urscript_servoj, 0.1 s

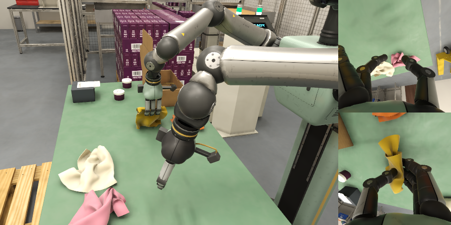R joints 120 8 -138 71 -73 33 54, 642 -209 95, 0 -24 -97, 2 97 -24, 0, tips 0 -2 140, 23 13 147, 0 13 150, -23 13 146. L joints 119 29 -123 70 -66 29 8, 701 243 149, 20 -15 -97, 58 81 0, 31, tips 0 25 145, 23 -103 129, 0 -24 146, -23 -101 131. Torso joints 654. Base. Camera 836 689 587, -26 -84 -48, -96 27 4
servoj([2.0919, 0.1435, -2.4011, 1.2366, -1.2683, 0.5813, 0.9455]) # right
rq_move(255) # right
set_thumb([0.000, -0.002, 0.140]) # right
set_index([0.023, 0.013, 0.147]) # right
set_middle([0.000, 0.013, 0.150]) # right
set_ring([-0.023, 0.013, 0.146]) # right
servoj([2.0814, 0.5077, -2.1513, 1.2162, -1.1464, 0.5023, 0.1354]) # left
rq_move(191) # left
set_thumb([0.000, 0.025, 0.145]) # left
set_index([0.023, -0.103, 0.129]) # left
set_middle([0.000, -0.024, 0.146]) # left
set_ring([-0.023, -0.101, 0.131]) # left
set_torso([0.654])
set_base([0.000, 0.000, 0.0000])

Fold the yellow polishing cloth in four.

servoj([2.0669, 0.0774, -2.4089, 1.1893, -1.2924, 0.5923, 0.9517]) # right
set_thumb([0.000, 0.014, 0.130]) # right
set_middle([0.000, -0.012, 0.139]) # right
rq_move(192) # left
set_ring([-0.023, -0.102, 0.129]) # left
set_base([0.000, 0.000, -0.0002])
